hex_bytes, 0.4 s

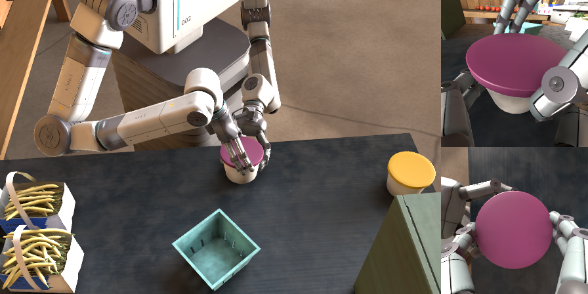R 34 942 772, 41 91 -6, 10 -11 -99, 106, tips 0 -64 146, 12 58 148, -12 60 147. L 36 987 777, -20 22 -96, -98 0 20, 83, tips 0 54 146, 12 -47 147, -12 -46 147. Camera 1025, -2 77 64, 100 3 0

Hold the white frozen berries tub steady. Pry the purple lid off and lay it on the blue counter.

8408467437A67F27D346B80080080080080080080080080080080080180080080074B800800800800800800800800800
